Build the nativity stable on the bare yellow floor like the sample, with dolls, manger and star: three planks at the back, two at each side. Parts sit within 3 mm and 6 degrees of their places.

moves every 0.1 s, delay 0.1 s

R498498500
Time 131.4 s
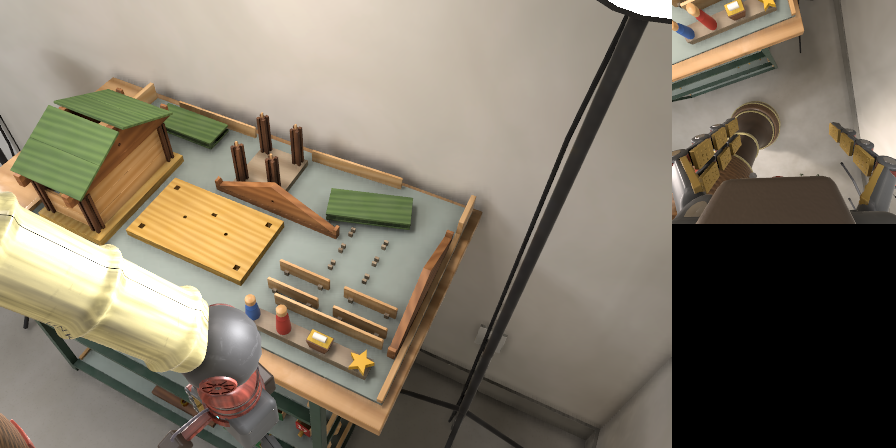C551 R475697312500600500574500433132e404552302

B502500500
B506499500
B513499500
B520498500
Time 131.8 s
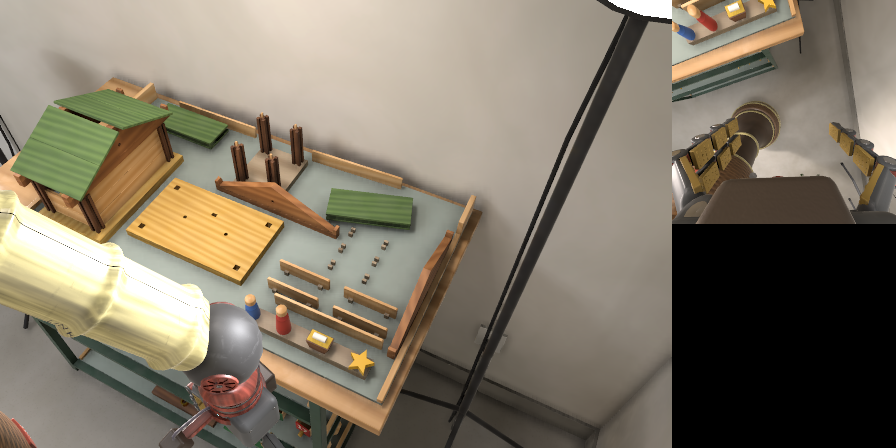C551 R476697313500600500574500433132e405552303

B527497500
B532497500
B536497500
R498498499 B539496500
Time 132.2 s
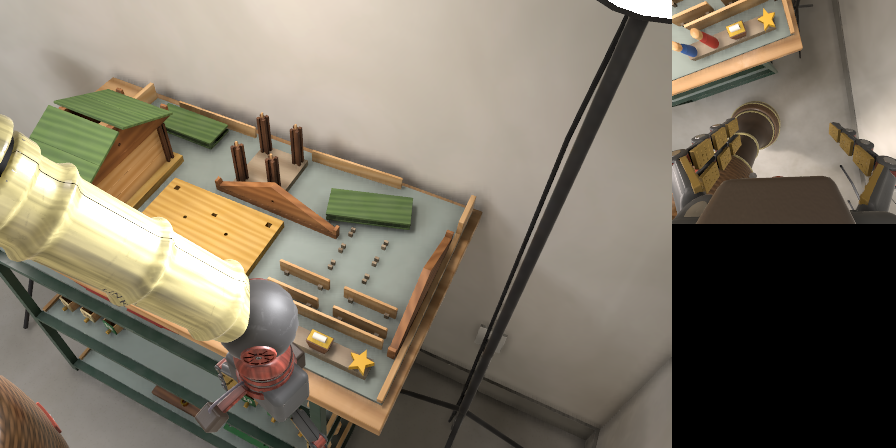C551 R485698321500600500574500433132e413552310

B541496500
B542496500
B542496500
B540496500
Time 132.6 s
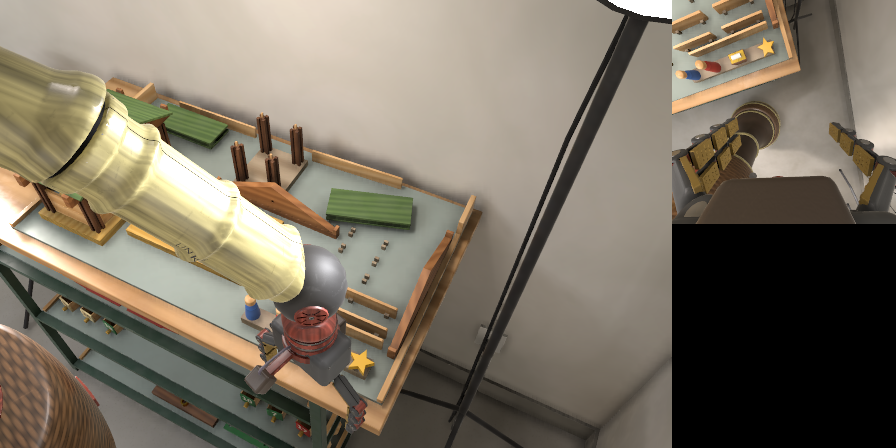C551 R497697332500600500574500433132e425552321

B538496500
B534497499
B530497499
B524498500
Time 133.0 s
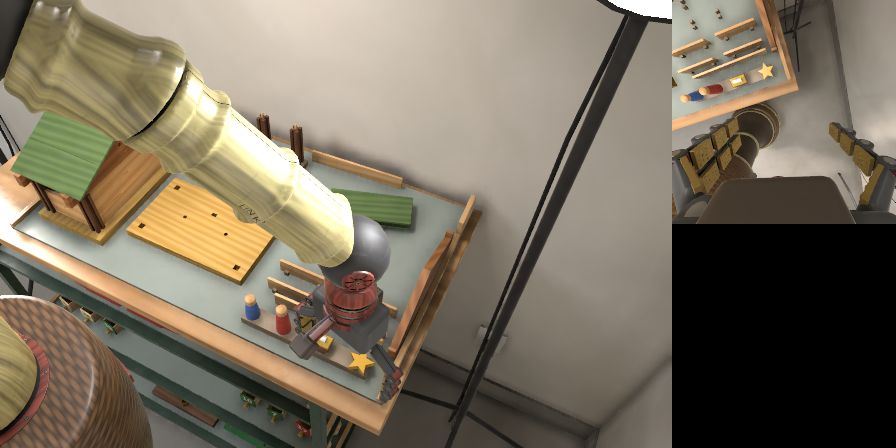C551 R509698342500600500574500433132e437552331

B518498500
B511499500
hold
hold
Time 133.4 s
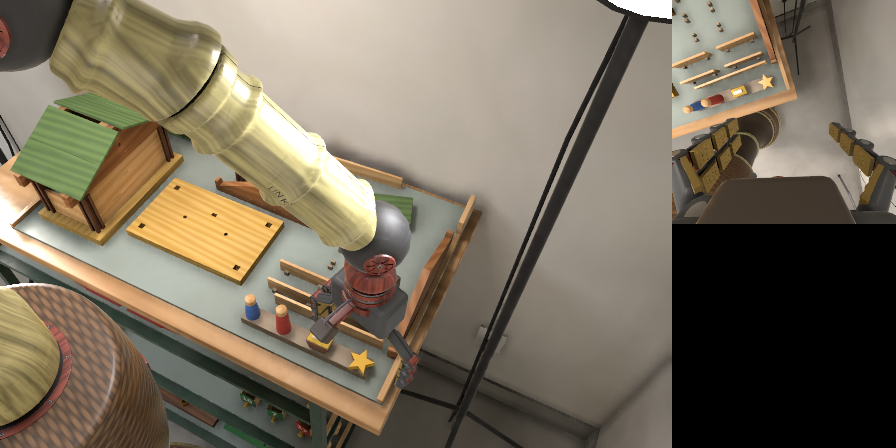C551 R514698347500600500574500433132e442551337

R498498500500500500460
R498500502500497500460
R498504505500493500460
R495509509500487500500
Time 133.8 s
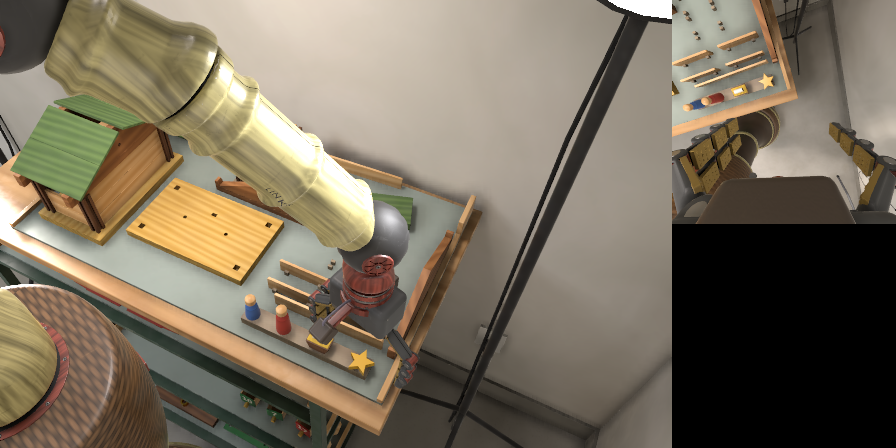C551 R513698347500600500576500435132e443552337

R492512512500481500500
R489515514500475500460
R488516516500471499460
R488517517500470499460
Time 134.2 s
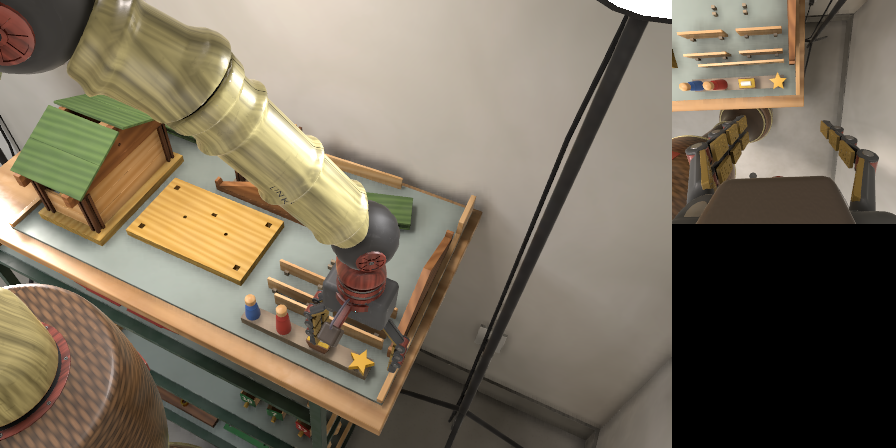C551 R510704352500600500592500460108e445554340

R489518518501469499460
R489518517501469500460
R489518517500470500460
R488518517500470500467
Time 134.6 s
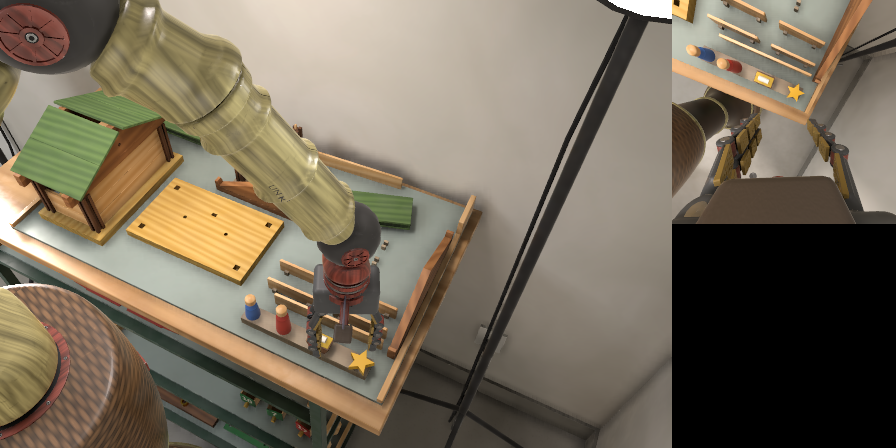C551 R506712359501600500600499504071e447557344

R488518517501470500500
R489517517501470500500
R488518517500470500500
R488519517500469500500
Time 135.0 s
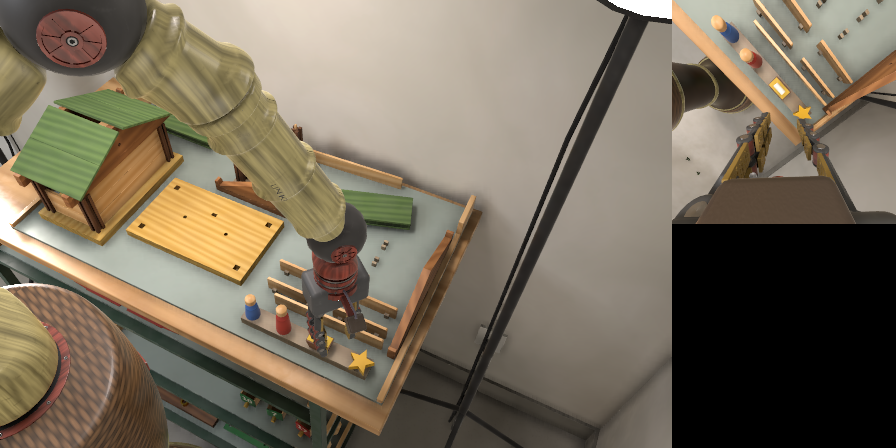C551 R502720366500600500589500546042e450561349

R489518517501470500500
R490517516501472499500
R490516514501475499500
R491514511500479500500
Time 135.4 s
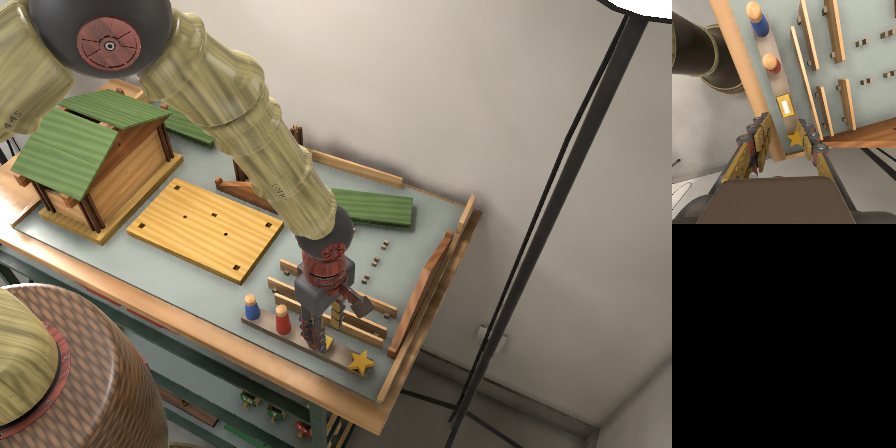C551 R499727372500600500566500575042e453566355

R493510509500483500500
R495507506500489500500
R496503504501493500500
R498501501
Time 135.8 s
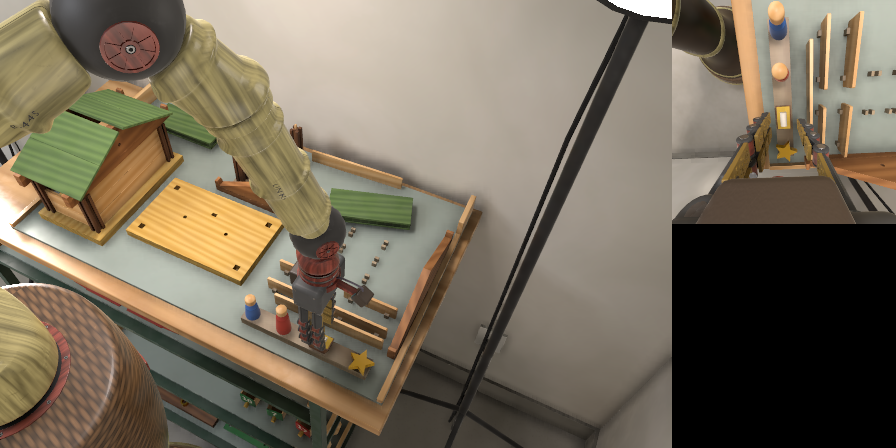C551 R496733377500600500544500590042e454569358

hold
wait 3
R498498500
R498497500
R497496500
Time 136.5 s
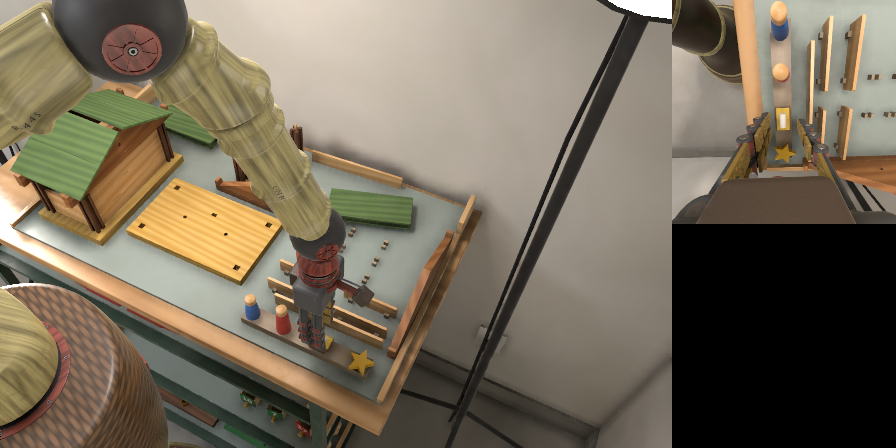C551 R496733377500600501543499590042e455570358

hold
R498498500
hold
hold
R498505500
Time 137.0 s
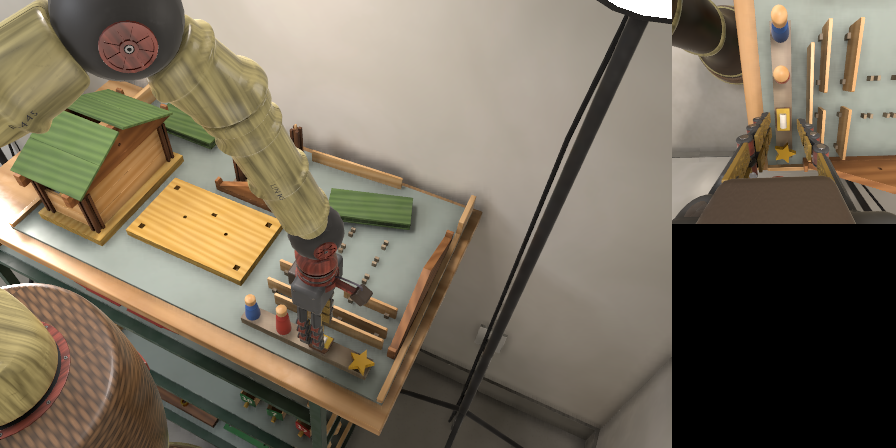C551 R496733377500600501543499590042e454569358

R498512500500501499500
R498519500
R499522500
R499519500
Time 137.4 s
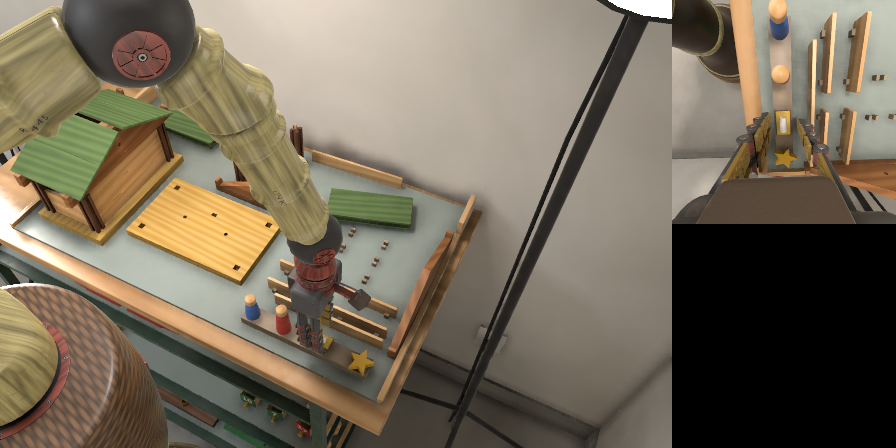C551 R495738377501600500544499590042e457573360

R498513499
R499505499
hold
R499498500
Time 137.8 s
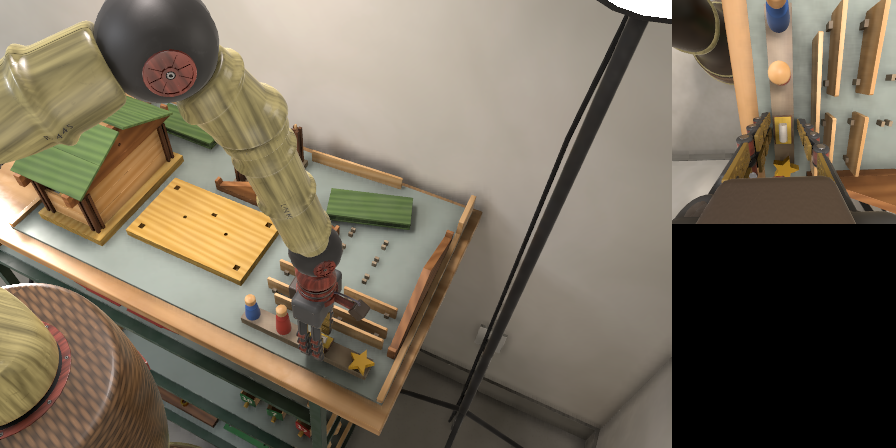C551 R495744377501600500544499590042e460578361

hold
hold
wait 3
R500498500
hold
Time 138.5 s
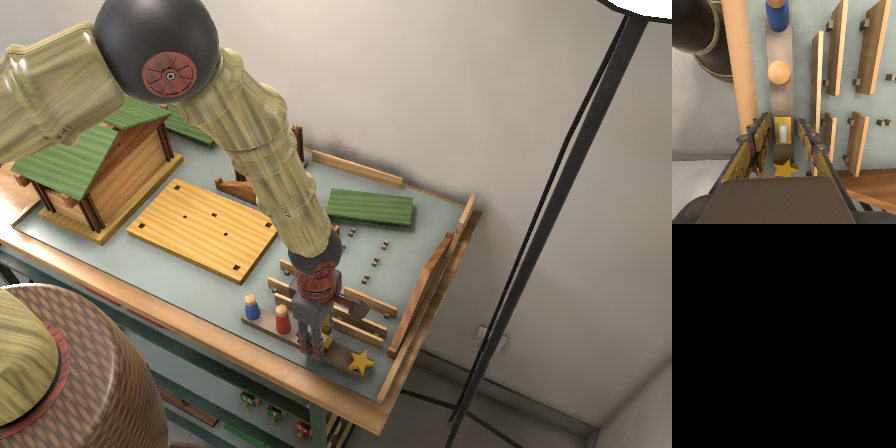C551 R495744377501600501544499590042e460578361

R499499500
hold
R498499500500500500460
R499498500500500500460
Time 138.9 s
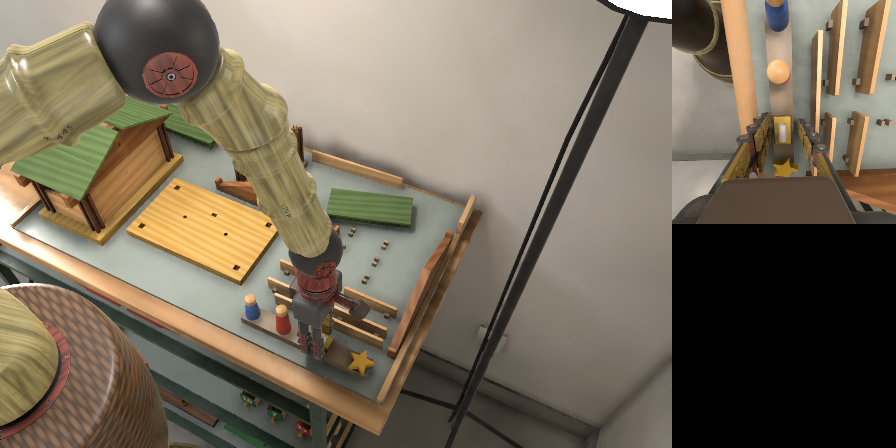C551 R496744377501600501544499590042e460578361

R499498500500500500460
hold
R499498499500500500460
hold
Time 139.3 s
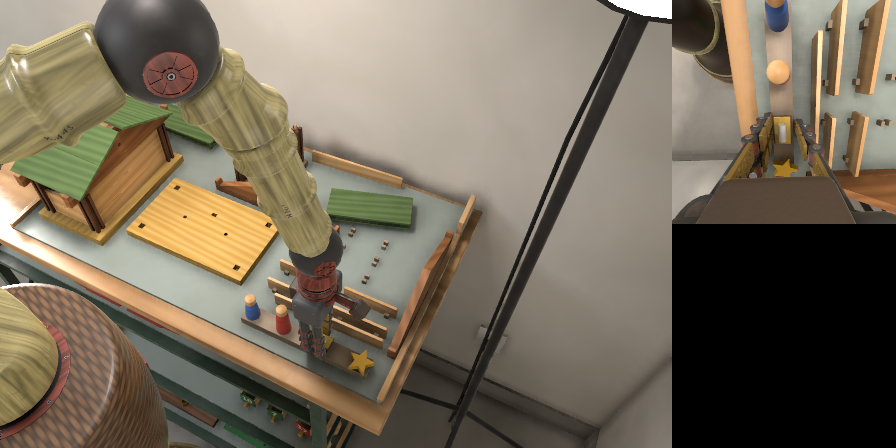C551 R496744377501600501544499590034e460578361

hold
hold
R499495501
R499488501
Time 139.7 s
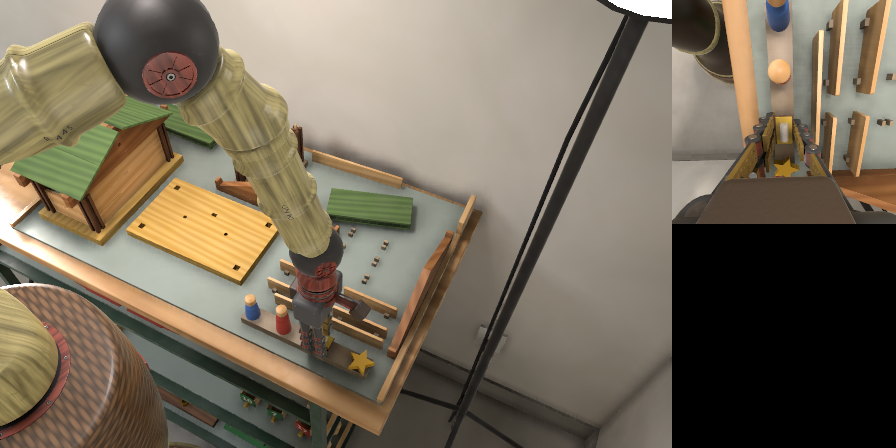C551 R496744377500600500544500590027e460578361

R497475503
R494460507
R487452514
R479452525
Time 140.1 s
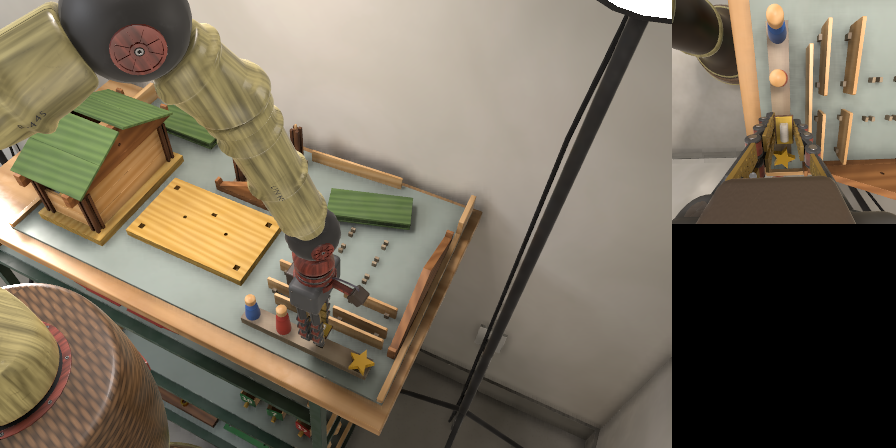C551 R495735378501600501544499590027e455571360

R471462536
R464476544
R461488548
R460495550
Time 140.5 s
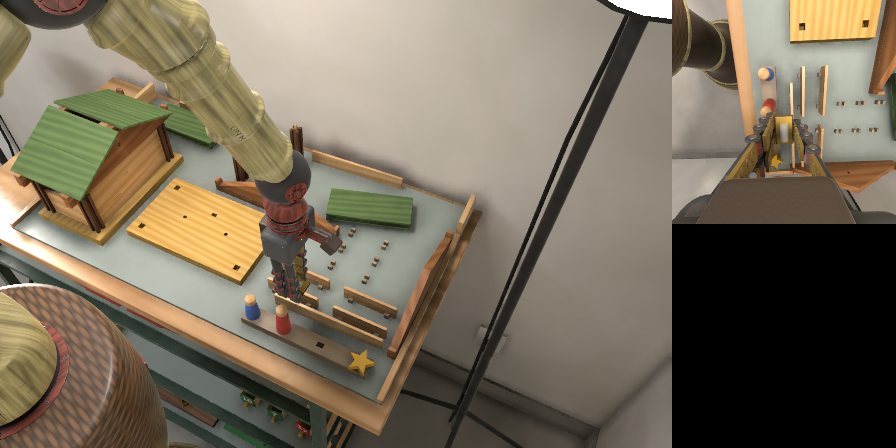C551 R482720394501600500544499590027e440560364

R460498550
R460499549
R460499548
R460499548
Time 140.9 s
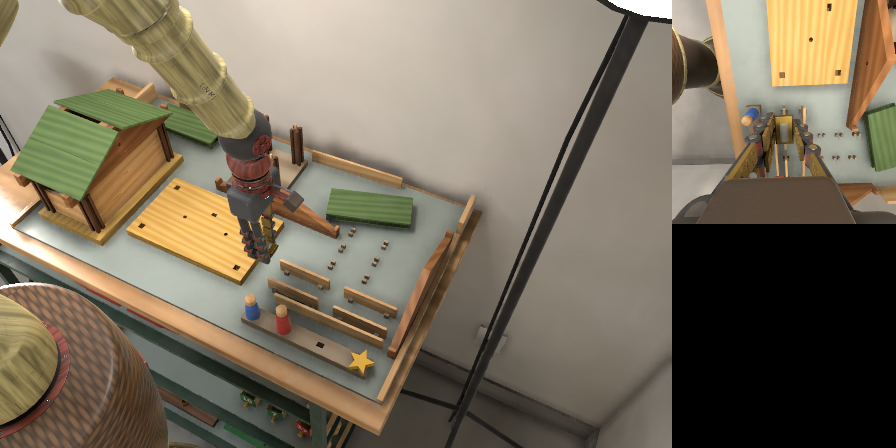C551 R466719415501600500544500590027e431559375

R460500549
R460500549
R461501548500500501500
R462504546
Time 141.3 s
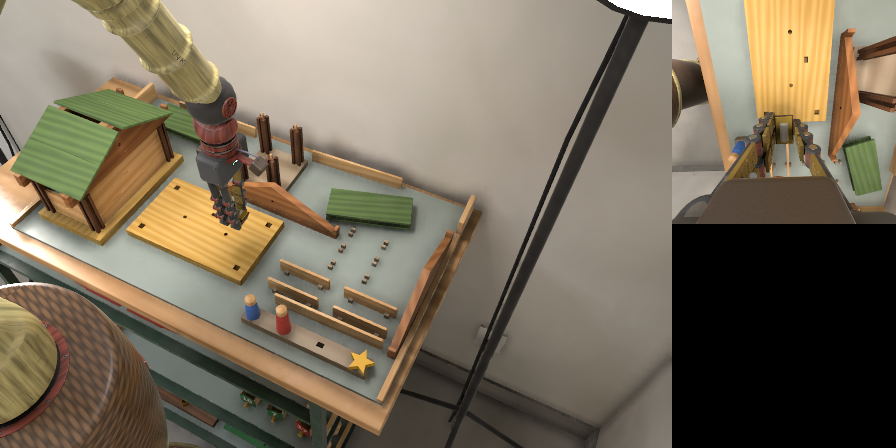C551 R452719433501600500544500590027e422561386

R465513542
R470525536
R476533528
R482535520
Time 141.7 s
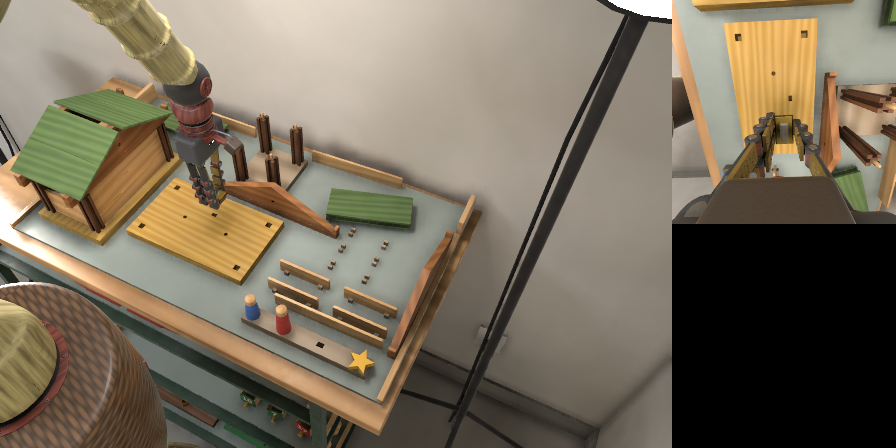C551 R436726452501600499544501590027e415568398

R489528512
R494519506
R498510501
hold
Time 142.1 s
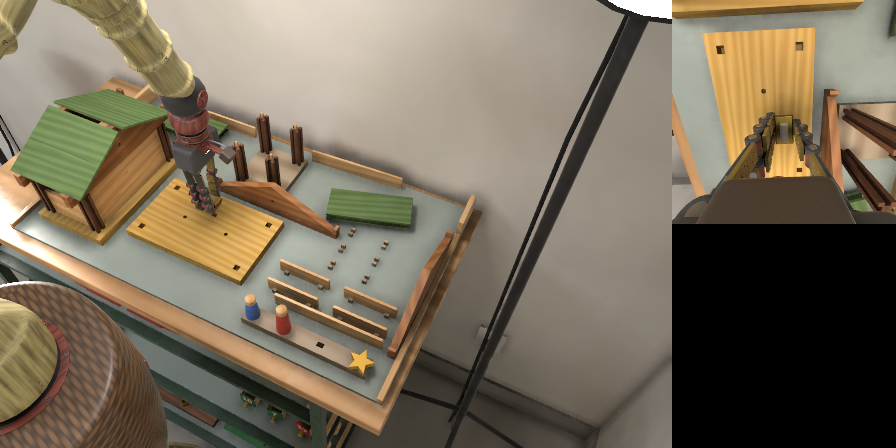C551 R432737458500600500544500590027e415577407

hold
hold
hold
hold
R501499498
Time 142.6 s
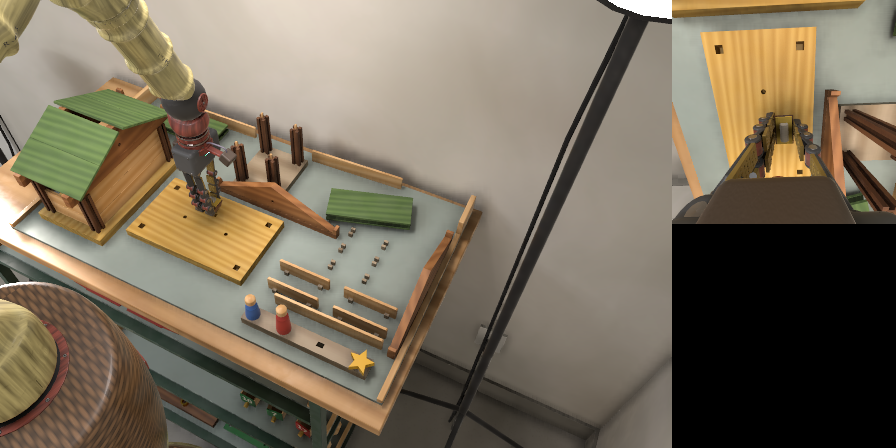C551 R432738458500600500544500590027e415578408

hold
hold
hold
R500501498
R501504498501500500500
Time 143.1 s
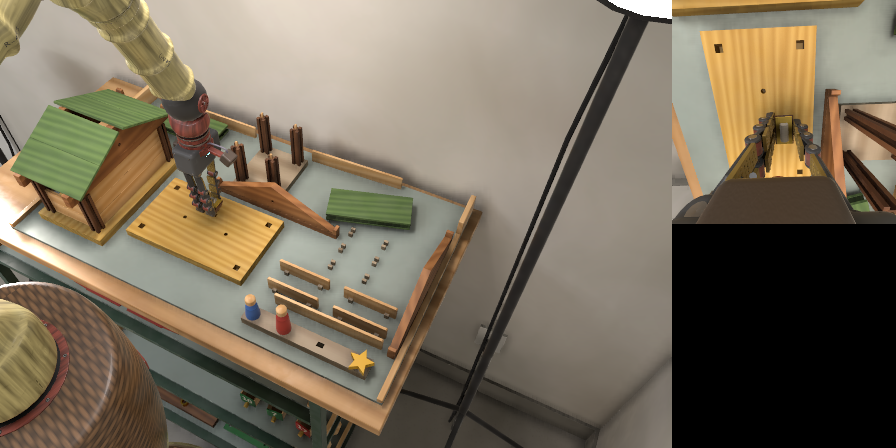C551 R433738457500600500544500590027e415578408

R501505498
R501503498
hold
hold
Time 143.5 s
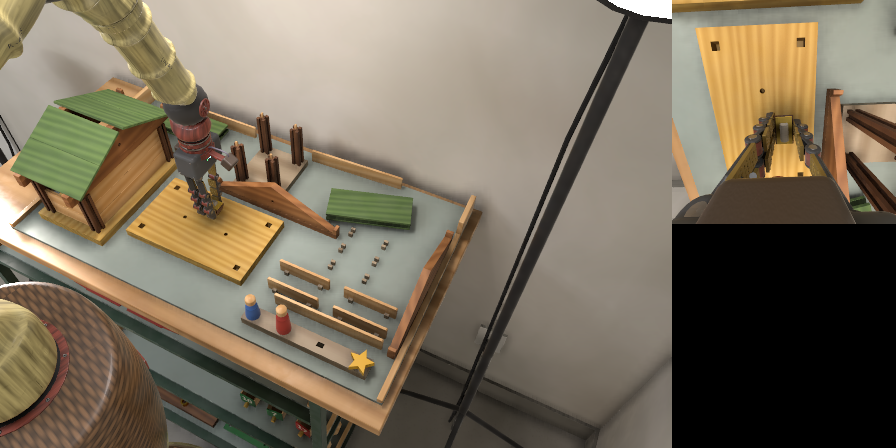C551 R433740457500600500544499590027e416580408

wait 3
R499499499
R499500500
R499501499
R500502499501501500500
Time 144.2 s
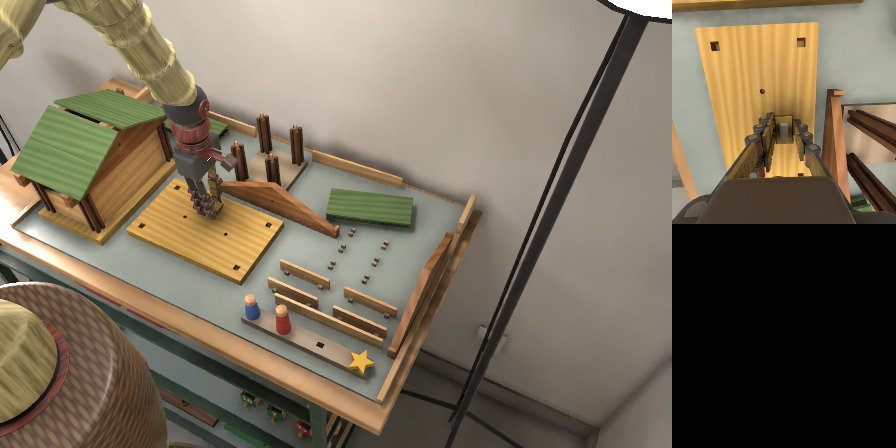C551 R433741457500600501544499590027e415580409

R500503499
R500504499
R500504499
R500504498
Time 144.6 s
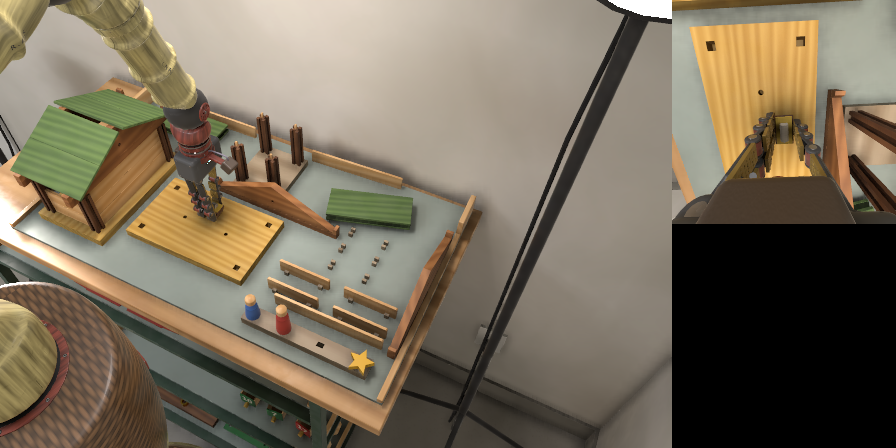C551 R433743457500600501544499590027e416582409

R500502498
hold
hold
R500498499500500500515
hold
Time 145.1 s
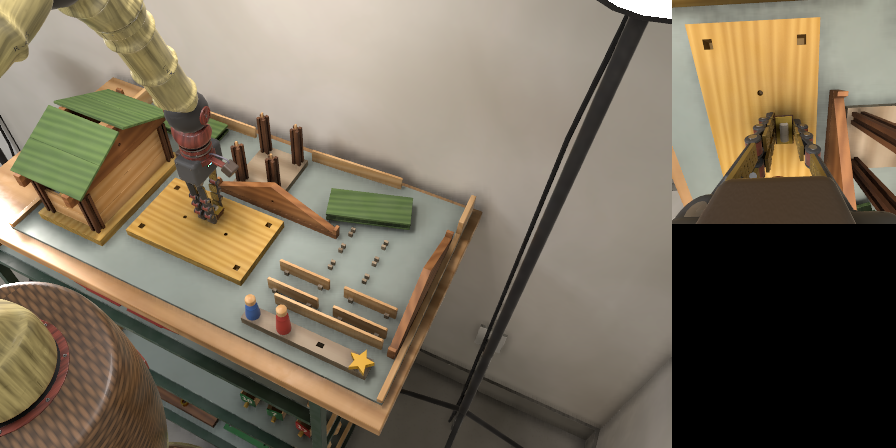C551 R433744457500600501544499590027e416583410

hold
hold
hold
hold
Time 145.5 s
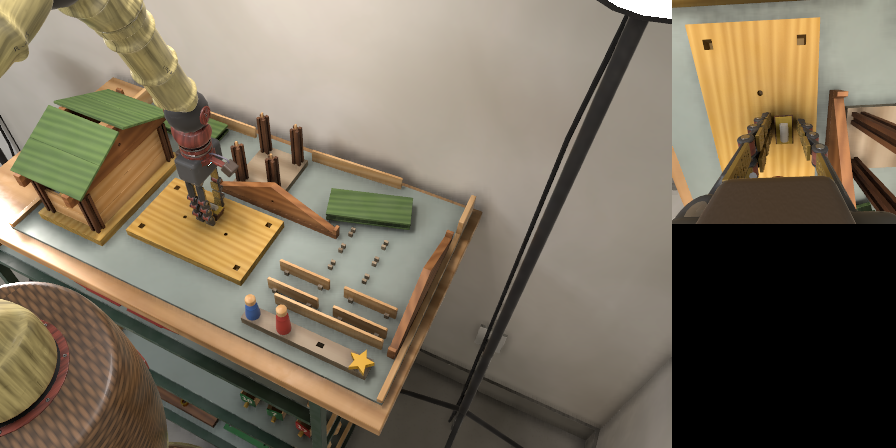C551 R433744457500600501544499590040e416583410

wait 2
R500492498
R500483499
R501468501
R502456504
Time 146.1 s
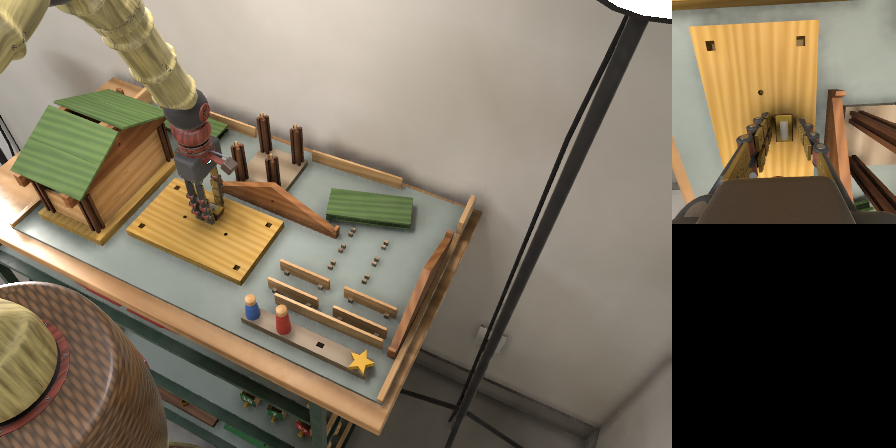C551 R433742458500600501544499590042e416581409

R507447513
R511444522499499500500
R517449535
R520459542
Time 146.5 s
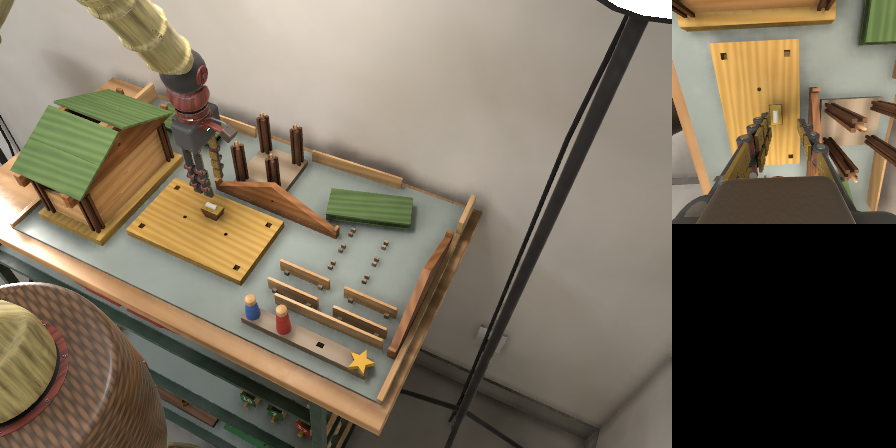C551 R435722463501600501544498590042e413570402

R520476542
R517490537
R512501528500499500500
R509504520
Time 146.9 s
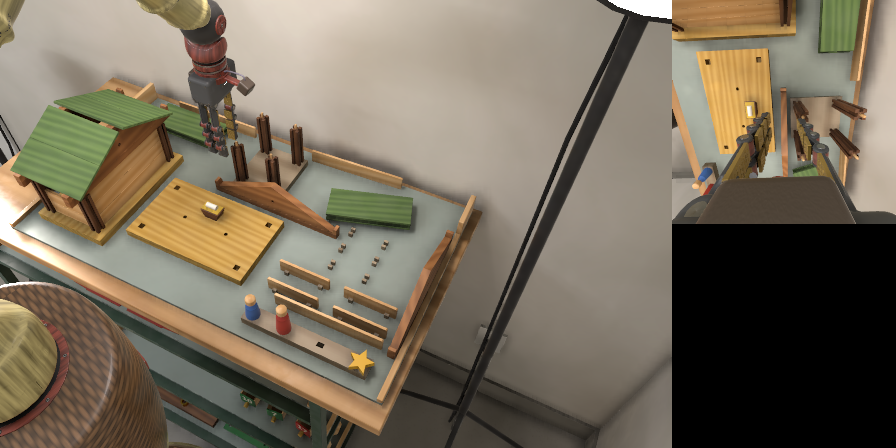C551 R443711480500600500544500590042e415572406

R506504511
R503501505
R501500501
hold
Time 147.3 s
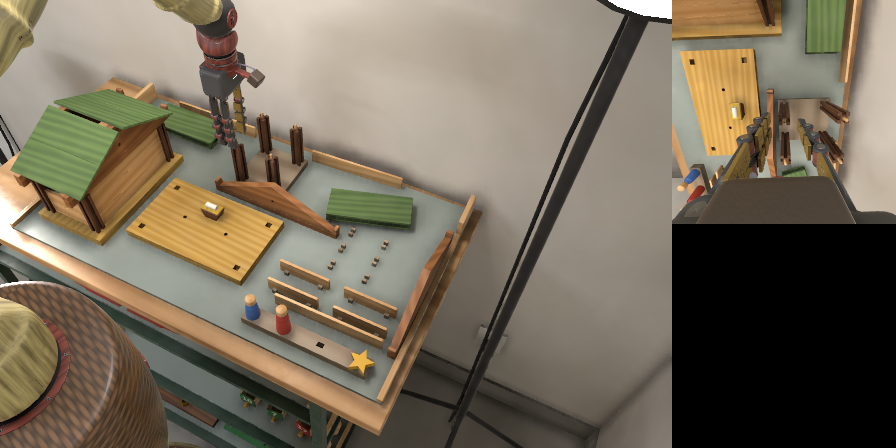C551 R445713486500600500543500590042e417576410

hold
hold
R500504499500500500496
R500511498
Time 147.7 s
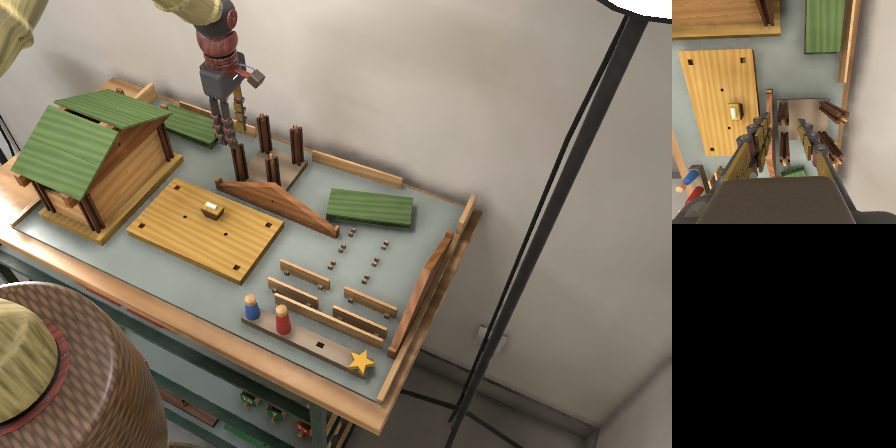C551 R446713486500600500543499590042e417576410

R500519498
R500523499501500500500
R500525499
R500524498
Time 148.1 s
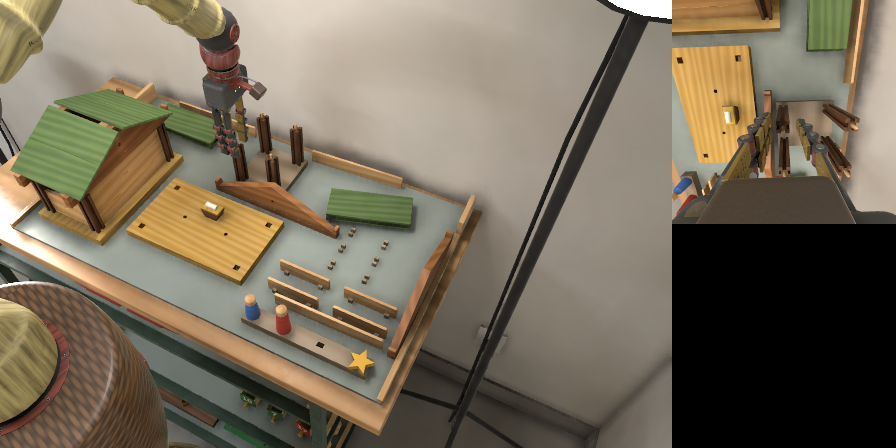C551 R446722487500600500543500590038e418581413

R500517498
R499511498
R500504498
hold
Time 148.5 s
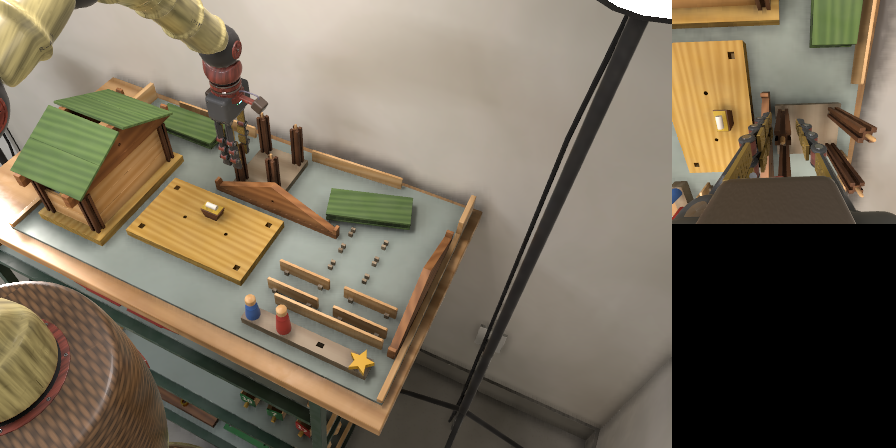C551 R445729487500600501543499590038e419586415

hold
R500498499
R500498499500500500462
hold
hold
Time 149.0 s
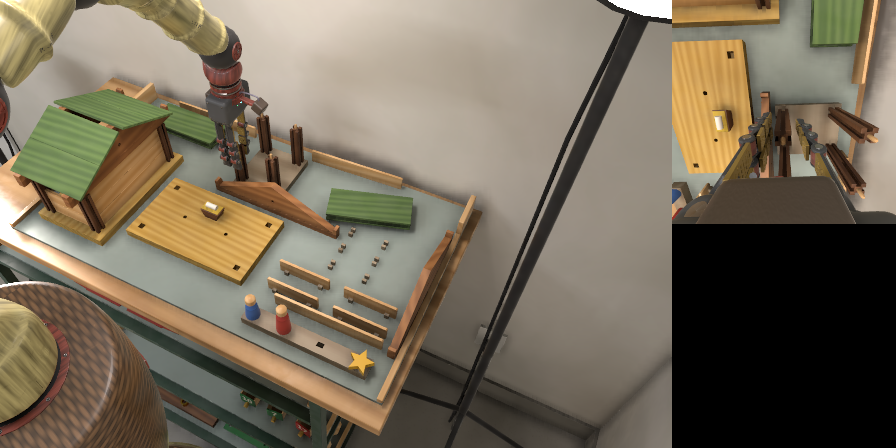C551 R446730486500600501543499590038e419586415

hold
hold
hold
hold
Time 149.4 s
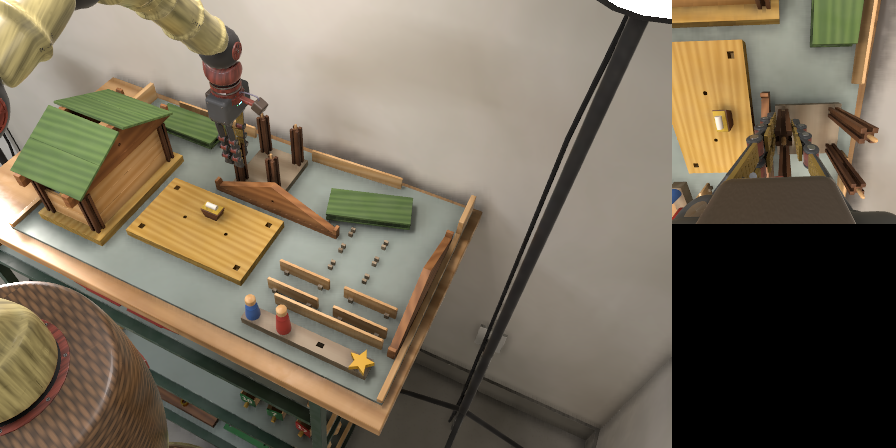C551 R446729486500600501543499590022e419586415

hold
R500497499
R500492499
R499484498
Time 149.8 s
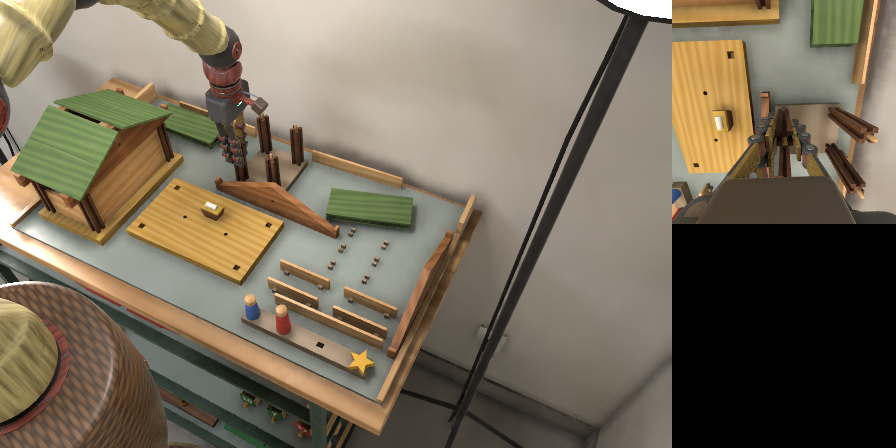C551 R446729486500600501543499590021e419586415

R497472496
R494462494
R486463488
R476470481
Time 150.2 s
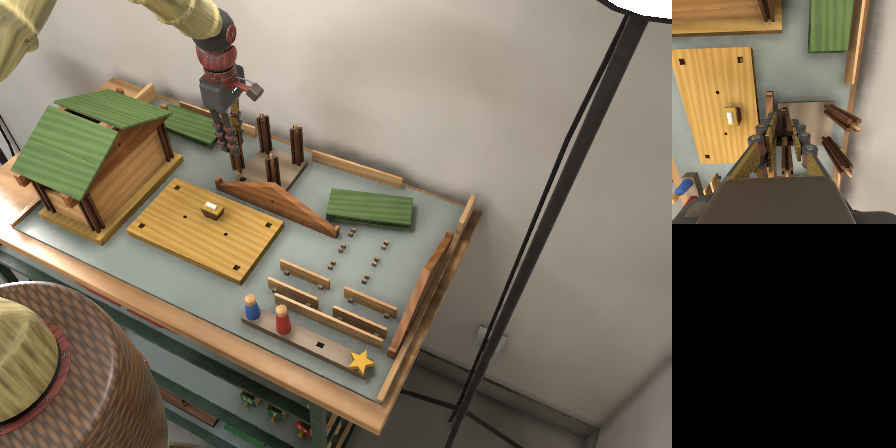C551 R444718485501600501543499590021e417579411

R464483472
R457490467
R452496464
R451497463
